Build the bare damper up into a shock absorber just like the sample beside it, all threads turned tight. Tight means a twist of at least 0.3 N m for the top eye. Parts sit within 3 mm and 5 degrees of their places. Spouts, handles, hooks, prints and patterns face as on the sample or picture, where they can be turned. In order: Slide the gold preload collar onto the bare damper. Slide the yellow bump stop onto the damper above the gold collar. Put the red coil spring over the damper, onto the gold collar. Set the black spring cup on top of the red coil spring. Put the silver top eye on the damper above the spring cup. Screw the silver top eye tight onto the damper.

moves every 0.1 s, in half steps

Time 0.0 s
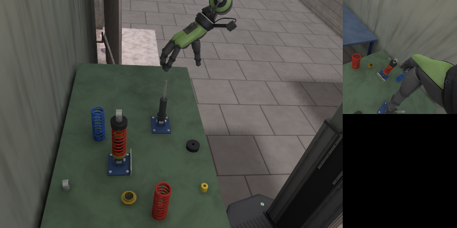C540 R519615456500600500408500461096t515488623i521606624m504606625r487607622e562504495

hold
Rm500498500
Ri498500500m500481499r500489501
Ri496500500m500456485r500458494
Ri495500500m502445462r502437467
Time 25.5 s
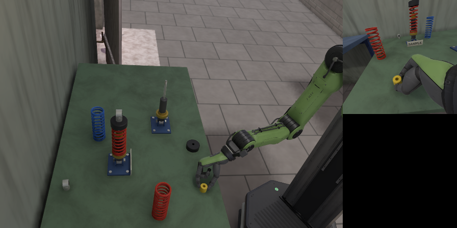C540 R552714410486576437402500522008t515530624i515564625m507544569r490540561e645689474

R492458517502504502500
R488446533502508502500t502524491i504477491m500500497r500501497
R479438552500514500500
R474436567500520500500m500500497r500501498
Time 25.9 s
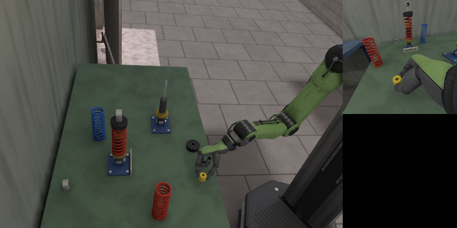C540 R549703417482577438404500528008t515531624i515564625m507544565r490541557e641689479

R471436575500522500500
R471436575500524500500
R469436575500526500500t503524491m500501499r500502499
R468436577500528500500
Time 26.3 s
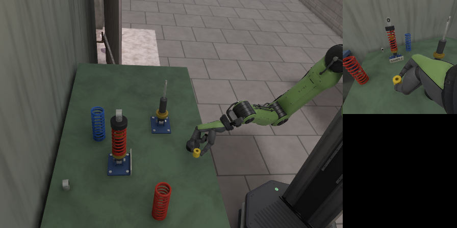C540 R542689433471576442410500545008t515531624i515564625m507544563r490542556e632685491

R468436577500528500500
R471436575502530500500
R469434575502532500500
R469434575500534500500
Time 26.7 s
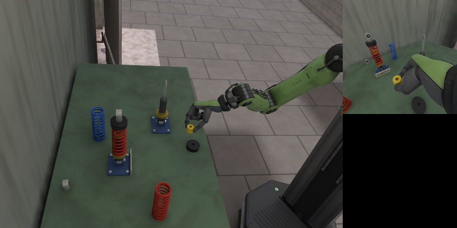C540 R535675450459577451423500564008t515531624i515564625m507545563r490544555e622677500

R469436575500534500500
R470436577502534500500
R471436575502534500500
R469436573500532500500
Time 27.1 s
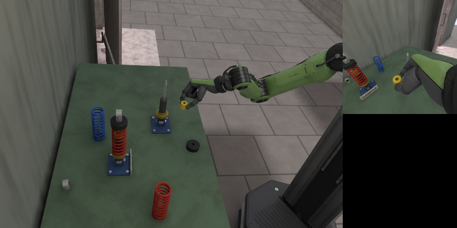C540 R529663464449577461439500579008t515531624i515564625m507545563r490544555e611668506

R472442567500530500500
R477452558500524500500
R485466540502516500500
R493478525502508500500
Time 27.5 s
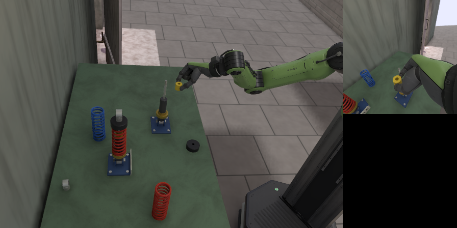C540 R522650478442577472457500590008t515531624i515564625m507545563r490544555e605660508

R497490512500504500500
hold
hold
hold
R493500507500502500500
